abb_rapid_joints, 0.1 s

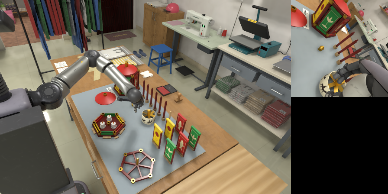R joints 121 55 -96 108 -68 83 60, 12 -580 166, 0 2 -100, 64 -76 -2, 26, tips 13 20 105, 20 58 106, 6 58 105, -8 34 55. Torso joints 831. Base. Camera -695 -153 931, 64 -44 -63, -53 -85 5
MoveAbsJ [120.9,54.8,-95.9,108.1,-68.2,83.3,59.6], vmax, fine, tool0;
g_MoveTo 25.7;
Set_thumb [12.9,20.1,104.7];
Set_index [19.7,58.2,105.8];
Set_middle [5.5,58.4,105.1];
Set_ring [-8.2,33.6,55.1];
Set_torso [831.3];
Set_base [0.0,0.0,0.0];

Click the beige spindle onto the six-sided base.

MoveAbsJ [119.8,58.1,-97.2,97.1,-65.5,70.2,83.1], vmax, fine, tool0;
g_MoveTo 25.6;
Set_thumb [12.8,20.2,104.7];
Set_middle [5.7,58.8,105.1];
Set_ring [-8.2,33.6,55.2];
